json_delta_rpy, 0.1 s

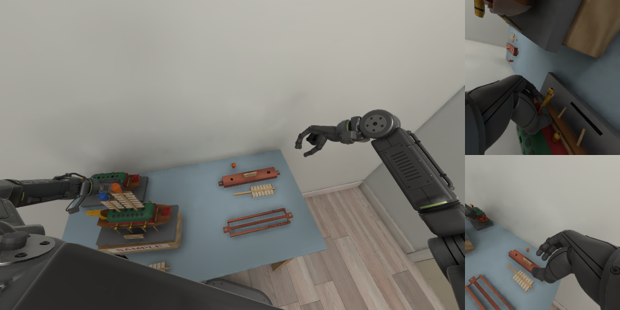R 550 -99 326, -32 38 -87, 77 64 0, 22, tips 13 22 104, 20 57 106, 5 57 105, -8 33 56, -18 33 50. L 366 569 71, 40 31 -86, -33 93 19, 0, tips 15 -29 90, 16 -46 92, 6 -37 53, -9 -35 48, -18 -35 43. Base. Head 15 52. Camera 126 21 789, 59 15 -79, 25 -97 0

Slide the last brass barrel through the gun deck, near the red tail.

{"left": {"position": {"x": 0.8, "y": 0.0, "z": -0.9}, "rotation": {"roll": 1.0, "pitch": -2.2, "yaw": 0.0}}}
